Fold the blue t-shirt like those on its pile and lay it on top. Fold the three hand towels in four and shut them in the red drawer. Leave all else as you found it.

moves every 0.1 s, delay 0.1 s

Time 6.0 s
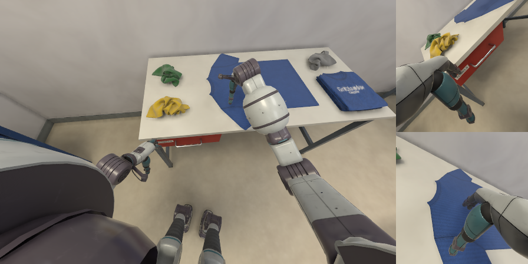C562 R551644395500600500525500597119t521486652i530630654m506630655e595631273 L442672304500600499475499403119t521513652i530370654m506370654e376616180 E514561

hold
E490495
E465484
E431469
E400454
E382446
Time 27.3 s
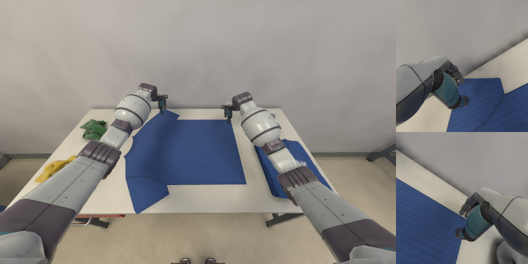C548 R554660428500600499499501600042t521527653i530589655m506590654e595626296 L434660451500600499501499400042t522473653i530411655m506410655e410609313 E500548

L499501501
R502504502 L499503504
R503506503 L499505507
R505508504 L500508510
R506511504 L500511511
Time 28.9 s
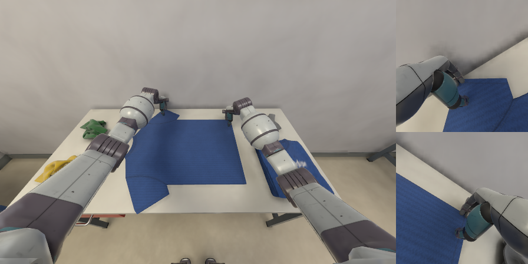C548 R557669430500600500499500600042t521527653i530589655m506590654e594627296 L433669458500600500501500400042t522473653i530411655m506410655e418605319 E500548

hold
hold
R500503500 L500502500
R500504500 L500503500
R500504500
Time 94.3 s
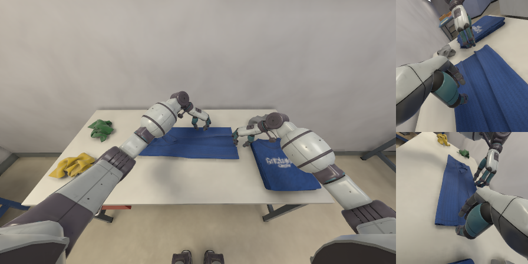C548 R567667376498600501407498538028t522534654i530583655m506583654e635622265 L508664406503600499400503494028t521467653i530418655m506417654e422619315 E500548

R494505496499489500500 L548506512501501500500
R494506496499489500500 L547508511501501500500
R493506496499489500500 L547509511501501500500
R492506497500489500500 L547509511501501500500
R492506497500489500500 L548510511501502500500e545476514
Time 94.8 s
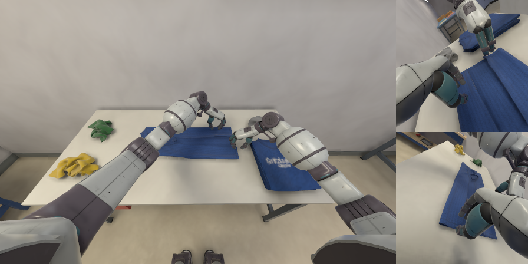C548 R564670373498600500402498517028t522534654i530583655m506583654e633623270 L534668412503600499400502496028t521467653i530418655m506417654e446614323 E500548

R492507497500489500500 L547511510e543468516
R494505498500491500500 L538508510e537469513
R495504498499494500500 L526506507501500499500e530477508
R497502499499497500500 L512504504e516489504
R498500500 Le504498501
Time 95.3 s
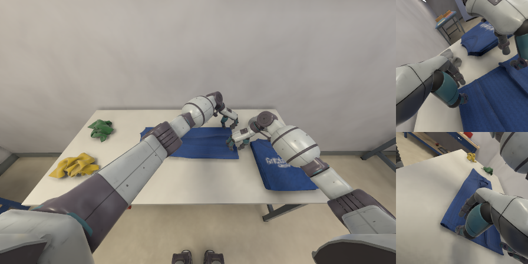C548 R560673372498600500400498500028t522534654i530583655m506583654e629623274 L556673417502600499400502499028t521467653i530418655m506417654e469599330 E500548

hold
L500499500
Rt500499500i500501500m500501500 Lt500502500i500498500m500498500
R500502499t500497500i500502500m500502500 L500502500i500497500
R498503499 L500504500t500502500m500498500e500497502
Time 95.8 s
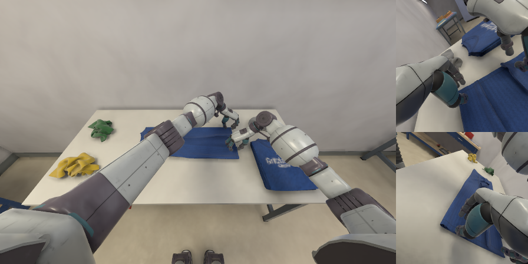C548 R560673372498600499400498499029t522533654i530583655m506583654e629623275 L557673418503600500400503499029t521467653i530418655m506417654e470599330 E500548

R496505499 L499505500e500496503
R495506499 L498505501e501496502
R495507498 L499506501e503497502
R496506498 L500506501e503498502
R497505499 L499506500e502498501
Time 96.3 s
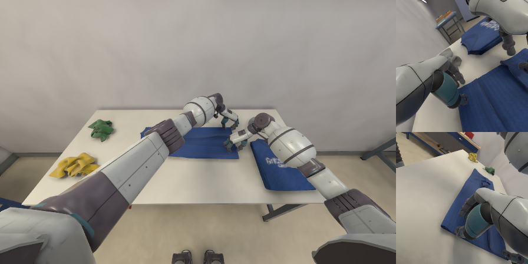C548 R558676372498600499400498499033t521531654i530585655m506585654e628625274 L557676418503600500400503499033t521469653i530415655m506415654e471597331 E500548

R497504499 L499504500e501498501
Le501498501
hold
hold
hold
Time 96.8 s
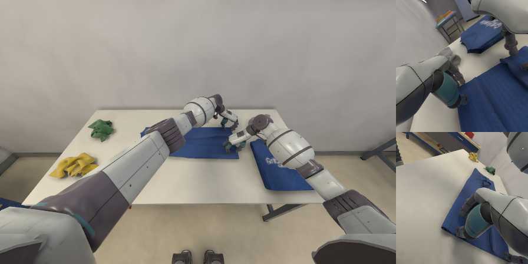C548 R557678371498600499400498499033t521531654i530585655m506585654e627625274 L556677418503600500400503499033t521469653i530415655m506415654e471596331 E500548

R500502501 L500504500
R500504500 L500507500
R500506500 L501508500e505497501
R500506500 L500507500e505496502
R500507500 L499508500e506497501
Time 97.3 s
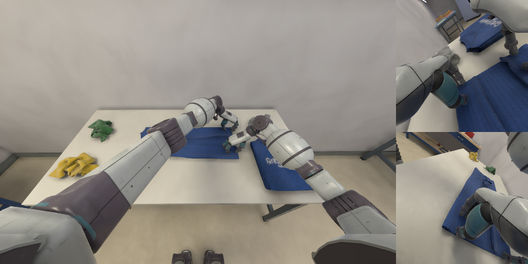C548 R557680371498600499400498499033t521531654i530585655m506585654e627626274 L556680418503600500400503498033t521469653i530415655m506415654e473596331 E500548

R500507500 L500507500e507498500
R500505500 L500505500e504499500
Le502501500
R500503500500500501500
Rt500500499 Li499500500
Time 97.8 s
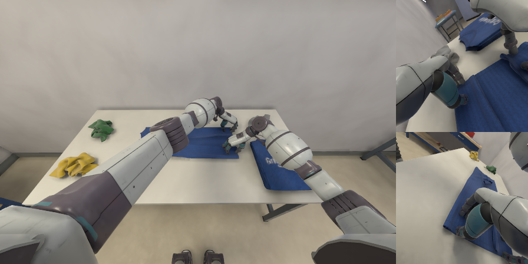C548 R557681372498600500400498499033t521531654i530585655m506585654e626626274 L556682419503600500400503498033t521468653i530415655m506415654e475595331 E500548

Rt500504500i500498500m500499500 L499503500t501499500i499502500m500501500
R497503500t500506500i500494500m500495500 L497503500t501496500i500505500m500504500
R494503501t501505500 L494503501
R492503501t501505500i500494500m500495500 L493503501i500505500m500504500e490500503
R492503501t501505500i500494500m500495500 L492503501t501498500i500505500m500504500e488500504
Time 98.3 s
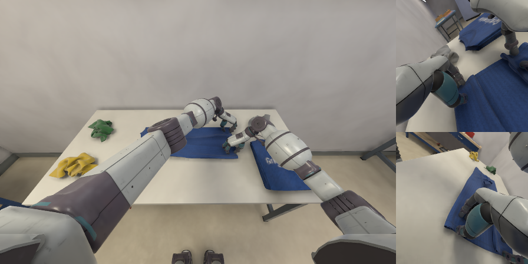C548 R555681372498600500400498499025t521534653i530579655m506580654e626627274 L555682419503600500400503498025t521464653i530419655m506419654e473595331 E500548

R492503500i500494500m500496500 L491503501t501498501i500505500m500504500e488500503
R493503500t500505500i500494500m500495500 L492503500i500506500m500504501e489501502
Rt500506500i500494500m500495501 L494503500t500499501i500506500m500504501e494501501
R498503501t500506500i500494500 Lt500497500i500506499m500505500e498501500
Rt501506500i500493500m500495500 Li500506500m500506500
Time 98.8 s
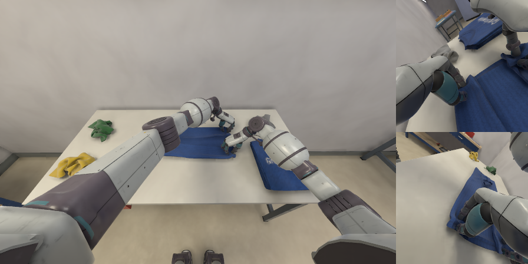C548 R553681372498600500400498499011t521540654i530571655m506573655e625627275 L552682419503600500400503498013t521460653i530427655m506425655e468595333 E500548

Rt501507499i500493499m500494499 Lt500497500i500506500m500505500
Rt501508499i500492498m500494499 Lt500496500i500505500m500505500
Ri500494499m500494500 Li500507499m500505500
Rt501501499m500495500 Lt500495500i500507499m500506500
Rt501501499m500495500 Lt500499500i500507499m500506500
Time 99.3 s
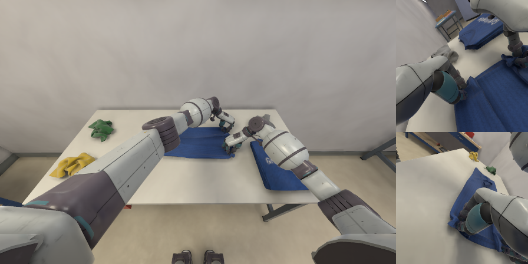C548 R552681372498600500400498499000t521544654i530564655m506565655e624627275 L552682419503600500400503498005t521458654i530433655m506432655e468595333 E500548

Rt501511497i500494497m500498498 Li500502499m500506499
Rt503525492i499486494m500494496 Lt501483495i499511496m501505497
Rt505537486i498478490m501491494 Lt503469489i499518492m501509495
Rt505538483i498475488m501490494 Lt504460483i498525488m501511494
Rm501491495
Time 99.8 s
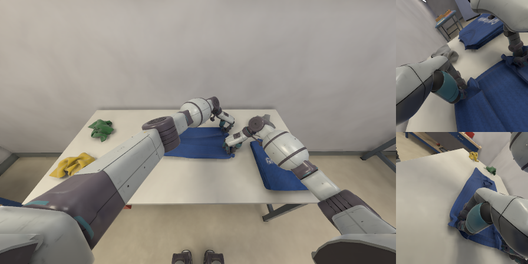C548 R552681372497600500400497499000t521547653i531563655m506562653e624627275 L552682419503600500400503498000t522456654i532437655m506436654e467595333 E500548

Lm501511494
R500501500 L500502500t504462483i497525488
R500497500500500500500 L499498500
R499492501 L498493500t504462483e489495505
R497486501 L496487501e485491507
R496483500500500499500 L495483500i499526488e483492506
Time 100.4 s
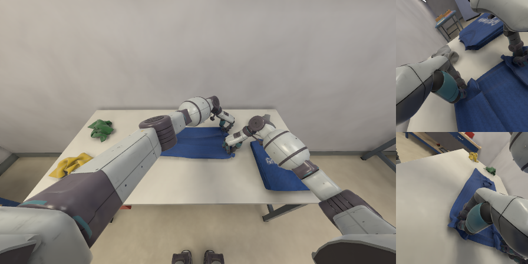C548 R552679371497600500400497499000t520547653i531563655m506562653e625627274 L551679418503600500400503498000t521456654i529436655m506437654e464594333 E500548

R494484499 L495484498e483496504
R492485499 L493485499499501499500m500511494e482497504
R491485500499500499500 L491485500t505461483e481496503
R490486500 L489486500500500499500i499526487e480496502
R488486500500500499500 L488485500500500498500m502511494e480496501
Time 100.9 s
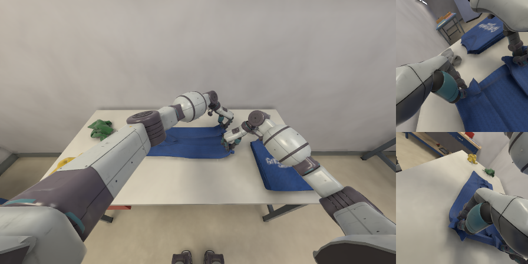C548 R548669371499600500400499499000t520547653i531563655m506562653e625625277 L548670418504600500400504499000t521455654i529436655m505437654e454590336 E500548

R488488499 L488488499i499527487
R490492499 L490493498
R494494500t506536484 L494495500m501512494
hold
hold
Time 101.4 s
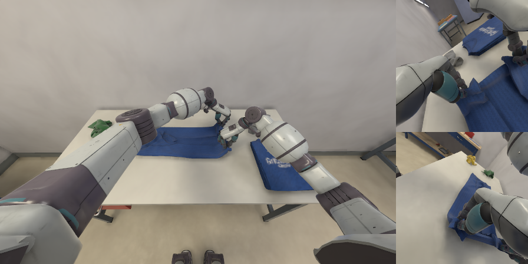C548 R543664371500600500400500499000t520547653i531563655m506562653e624624280 L543665419505600500400505499000t521455654i530436655m505438654e446589337 E500548

Rm501490495 L501501499
Ri497474488
R499500500
hold
Rt506537483
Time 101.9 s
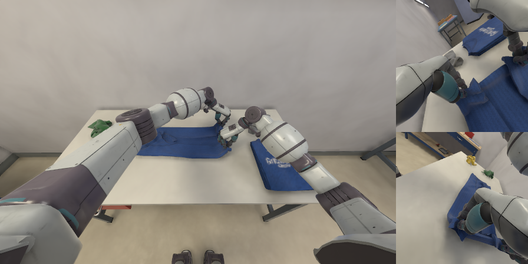C548 R543664371500600500400500499000t520547653i531563655m507562653e624624280 L543665418505600500400505499000t521455654i530436655m504438654e446589337 E500548

hold
hold
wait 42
R496495500500500499500 L495495500
R490489500 L490488500500499499500
R483482500500500498500 L484480501
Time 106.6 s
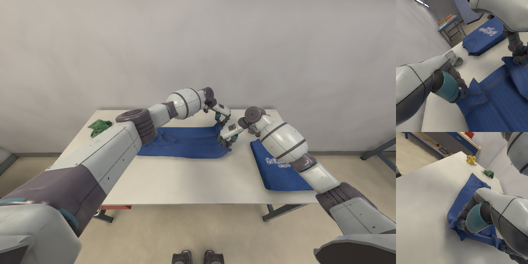C548 R542664371500600500400500499000t520547653i531563655m507562653e623624280 L542664418505600500400505499000t521455654i530436655m504438654e444589337 E500548

R479479499 L479478500500499498500
R477477500500500498500 L477476500
R477477500500500498500 L476477500e471489500
R476478500500500498500 L476477500499499499500e472489500
R476478500 L475478500499499498500e473491498
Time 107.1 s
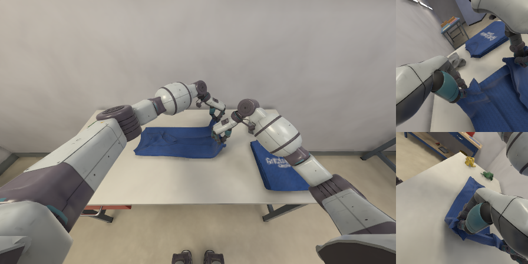C548 R532652371504600500400504499000t520547653i531563655m507562653e619623287 L532652418507600501400507498000t521455654i530436655m504438654e430585337 E500548

R475478500500500499500 L475478500
R474477500500500498500 L475476500500500498500
R473478500 L474478499
R473478500500499499500 L473479500499499499500
R473479500500500498500 L473479500
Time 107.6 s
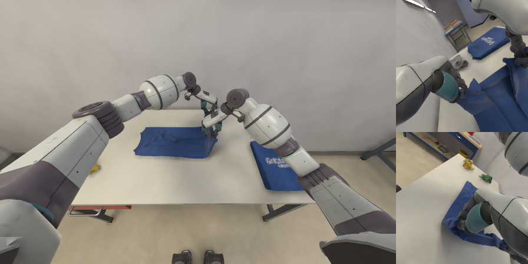C548 R518640371507600500400507499000t520547653i531563655m507562653e611621297 L518640418510599501401510497000t521455654i530436655m504438654e415580335 E500548

R472481500 L472481500500499499500t505461483e476490495
R471486499500500498500 L471486500500499499500e476492494
R470489499 L470489500e478496493
R469492500500500499500 L469492500499499498500e478498491
R468492501500500498500 L468493500
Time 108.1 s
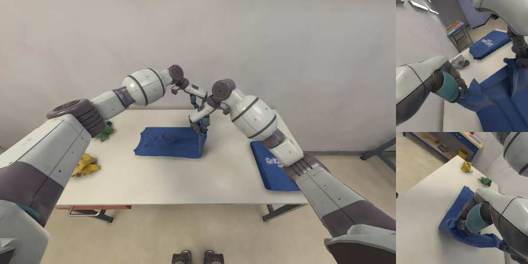C548 R503631370510599500401510499000t520547653i531563655m507562653e600619307 L503631418512599501401512495000t521455654i530436655m504438654e402577332 E500548

R467492500 L467493500
R466494499500500498500 L466495500500499499500
R467497499500500498500 L466497500500499498500
R466498499 L467497500e480499489
R467500500501500498500 L467501499500499499500e481498489
